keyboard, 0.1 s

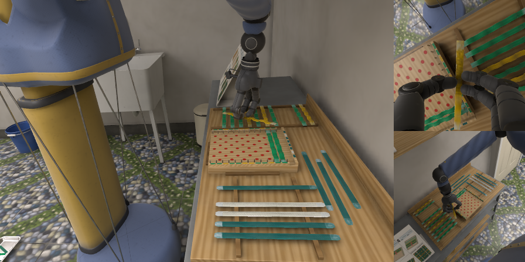R 132 413 881, -12 99 3, 60 5 80, 7, tips 0 -16 159, 15 13 160, -15 13 161. Base. Camera 499, -4 46 89, 100 9 0

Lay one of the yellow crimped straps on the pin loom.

> d9 f1 s12 e11 x7
